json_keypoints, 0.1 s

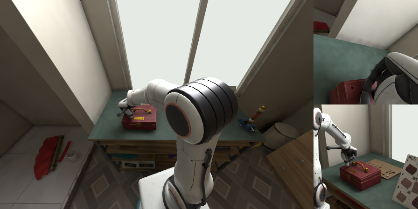R 592 179 103, 6 -5 -100, 87 49 3, 0, tips 25 52 154, 26 79 157, 9 61 96, -13 57 85, -30 57 77. Base. Camera 21 132 709, 70 -22 -67, -30 -95 0
{"arm": {"points": [585.4, 185.3, 222.8, 583.4, 174.5, 102.9, 600.9, 184.3, 103.4], "thumb": [24.5, 52.5, 154.4], "index": [26.1, 79.2, 156.7], "middle": [9.2, 61.4, 95.6], "ring": [-13.5, 57.3, 85.3], "little": [-29.6, 57.0, 76.9]}, "base": [0.0, 0.0, 0.000]}

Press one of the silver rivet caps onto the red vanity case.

{"arm": {"points": [585.0, 185.4, 223.9, 583.0, 174.7, 104.0, 600.5, 184.4, 104.5], "thumb": [24.3, 54.6, 153.3], "index": [25.9, 77.2, 155.6], "middle": [9.2, 62.4, 95.6], "ring": [-14.5, 58.9, 84.1], "little": [-29.6, 58.0, 76.9]}}
